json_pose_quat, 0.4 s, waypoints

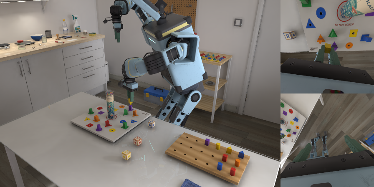R 361 -237 426, 0 0 -100, 0 -100 0, 110. L 362 210 125, -1 0 -100, 40 -91 -1, 18. Base. Camera 615 1527 778, -21 -88 -42, -97 24 -1
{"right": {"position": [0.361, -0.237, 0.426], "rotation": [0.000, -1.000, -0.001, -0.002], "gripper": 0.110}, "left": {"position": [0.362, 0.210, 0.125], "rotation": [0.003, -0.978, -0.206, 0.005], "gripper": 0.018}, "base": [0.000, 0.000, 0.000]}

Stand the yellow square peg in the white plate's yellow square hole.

{"right": {"position": [0.361, -0.237, 0.425], "rotation": [0.001, -1.000, 0.000, -0.001]}, "left": {"position": [0.441, 0.136, 0.116], "rotation": [-0.001, -0.956, -0.292, 0.002], "gripper": 0.000}}
